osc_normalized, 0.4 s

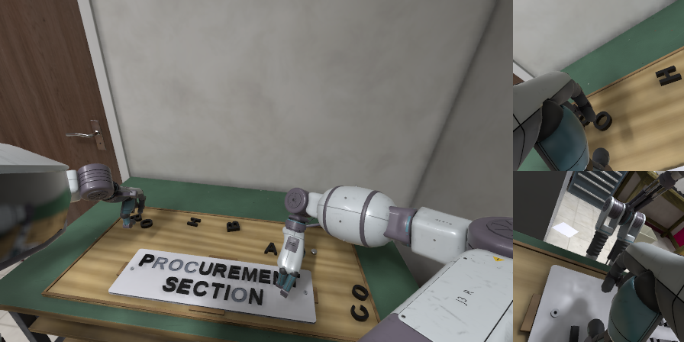R 506 -342 60, 0 1 -100, -90 43 0, 29, tips 25 24 133, 25 92 134, 9 55 93. L 723 205 117, 0 0 -100, -100 -1 0, 28, tips 24 -24 134, 25 -92 135, 9 -54 93. Base. Camera 28 -204 689, 89 -4 -46, -2 -100 5

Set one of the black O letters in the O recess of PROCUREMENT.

[0.006, -0.685, -0.023, 0.001, -0.001, -0.224, 0.52, 0.000, 0.000, 0.000, 0.000, 0.000, 0.000, 0.000, 0.000, 0.000, 0.000, 0.000, 0.000, 0.000, 0.000, 0.000, 0.52, 0.000, 0.000, 0.000, 0.000, 0.000, 0.000, 0.000, 0.000, 0.000, 0.000, 0.000, 0.000]
